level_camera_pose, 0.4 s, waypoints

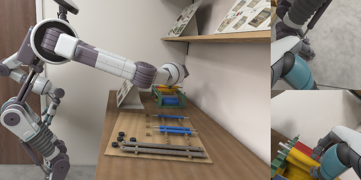R 286 317 1579, -4 87 49, -7 -49 87, 15, tips 21 40 153, 33 76 154, 9 75 154. L -710 661 1561, -62 78 8, -40 -39 83, 119, tips 21 14 152, 30 -130 154, 6 -130 154. Base. Camera 1280, 1 23 97, 100 -6 0
R571579645496587549493451587015t500500500i500500500m500500500 L322665640438578508460461583119t500500500i500500500m500500500 B500500500

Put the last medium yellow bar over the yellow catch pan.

R572583645496586550493450586000t501519494i499492497m500490496 L322665640438578508460460583119
